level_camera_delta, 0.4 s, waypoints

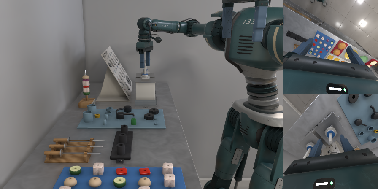R 17 254 1478, 1 100 0, -43 0 -90, 58. L 234 47 684, 0 100 0, 28 0 -96, 110. Base. Camera 1341, 0 27 96, 100 0 0

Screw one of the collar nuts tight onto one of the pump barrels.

R515488475500500500500 L500500501 B500500500
